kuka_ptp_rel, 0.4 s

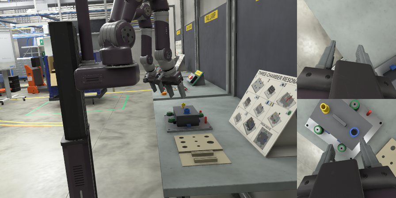R joints -36 26 36 118 1 -24 -1, 348 18 172, 34 24 -91, 58 -81 1, 60. L joints 36 34 36 115 0 -30 0, 348 398 135, 34 25 -91, 58 -81 0, 50. Torso joints 884. Base. Camera -23 -1097 410, 19 96 -21, 98 -21 -7

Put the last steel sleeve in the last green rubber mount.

END
